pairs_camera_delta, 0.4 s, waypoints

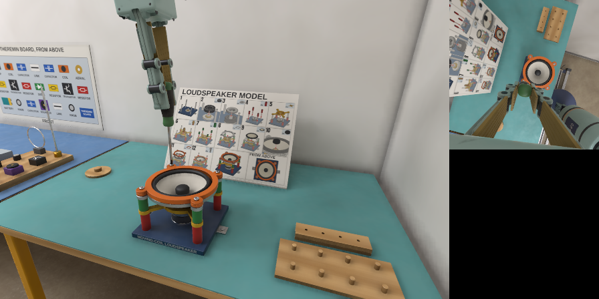R -138 -121 558, 10 94 33, -17 34 -93, 31. Camera 375, 2 -93 -36

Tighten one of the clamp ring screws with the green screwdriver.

position x=+1 y=+1 z=+3 rotation rx=+0.0 ry=+16.9 rz=+6.6 grip=-5
